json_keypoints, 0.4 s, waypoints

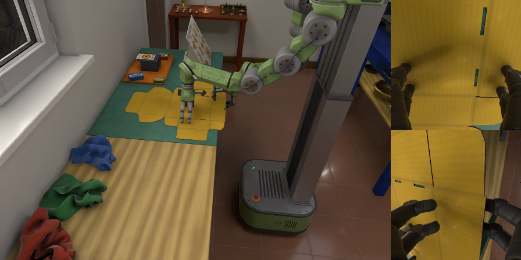R 421 -85 -6, 58 0 -82, -82 0 -58, 48, tips 18 -32 130, 18 32 130, -18 32 130, -18 -32 131. L 575 73 14, 1 0 -100, 0 100 0, 126, tips 19 75 147, 18 -74 146, -18 -74 147, -18 75 146. Base. Camera 420 1299 877, 7 -78 -62, -99 -11 2
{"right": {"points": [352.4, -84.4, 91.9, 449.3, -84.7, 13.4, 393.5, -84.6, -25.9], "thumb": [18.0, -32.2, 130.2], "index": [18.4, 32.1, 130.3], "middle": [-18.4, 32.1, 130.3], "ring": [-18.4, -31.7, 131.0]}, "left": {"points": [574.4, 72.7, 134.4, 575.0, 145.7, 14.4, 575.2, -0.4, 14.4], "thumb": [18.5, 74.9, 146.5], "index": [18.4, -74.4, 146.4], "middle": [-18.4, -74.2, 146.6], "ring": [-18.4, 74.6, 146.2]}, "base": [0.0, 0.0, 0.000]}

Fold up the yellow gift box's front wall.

{"right": {"points": [374.4, -84.6, 142.3, 471.4, -84.8, 63.8, 415.4, -84.6, 24.4], "thumb": [18.0, -32.2, 130.1], "index": [18.4, 32.6, 130.4], "middle": [-18.4, 32.6, 130.4], "ring": [-18.4, -32.2, 130.9]}, "left": {"points": [572.8, 73.1, 121.4, 572.6, 142.6, 1.5, 572.8, 4.0, 1.3], "thumb": [17.5, 70.4, 147.9], "index": [18.4, -71.9, 147.9], "middle": [-18.4, -72.6, 147.2], "ring": [-18.4, 70.6, 148.2]}, "base": [0.1, 0.0, 0.000]}
